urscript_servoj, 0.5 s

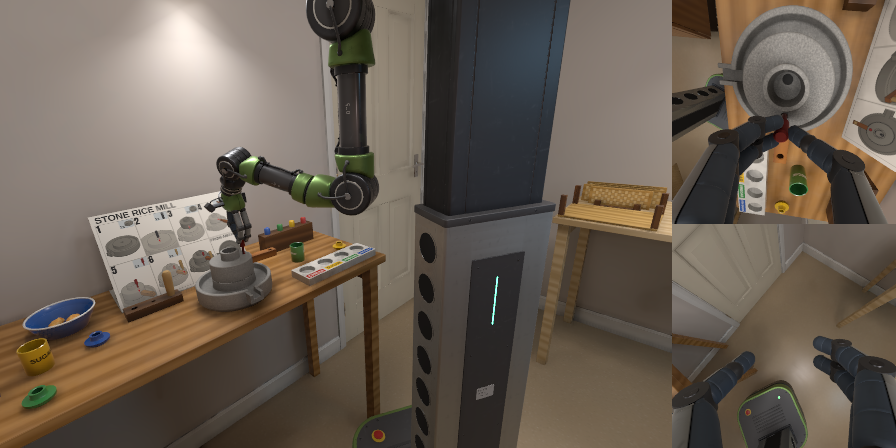R joints 38 -18 131 48 -96 74, 410 -346 249, 47 -17 -86, -34 -94 -1, 64, tips 0 -41 145, 12 40 147, -12 40 146. L joints 54 -8 115 16 -76 154, 319 504 174, -6 -6 -100, 89 46 -8, 5, tips 0 12 145, 12 -9 146, -12 -11 146. Torso joints 810. Base. Camera -669 453 511, 92 -24 -31, -27 -96 -6
servoj([0.6608, -0.3096, 2.2809, 0.8306, -1.6709, 1.2885]) # right
rq_move(127) # right
set_thumb([0.000, -0.041, 0.145]) # right
set_index([0.012, 0.040, 0.147]) # right
set_middle([-0.012, 0.040, 0.146]) # right
servoj([0.9459, -0.1349, 2.0137, 0.2878, -1.3317, 2.6921]) # left
rq_move(245) # left
set_thumb([0.000, 0.012, 0.145]) # left
set_index([0.012, -0.009, 0.146]) # left
set_middle([-0.012, -0.011, 0.146]) # left
set_torso([0.810])
set_base([0.000, 0.000, 0.0000])

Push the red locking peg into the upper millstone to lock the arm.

rq_move(126) # right
servoj([0.9467, -0.1362, 2.0060, 0.2887, -1.3232, 2.6887]) # left
rq_move(255) # left
set_thumb([0.000, 0.008, 0.144]) # left
set_index([0.012, -0.007, 0.146]) # left
set_middle([-0.012, -0.006, 0.144]) # left
set_base([0.000, 0.000, 0.0001])
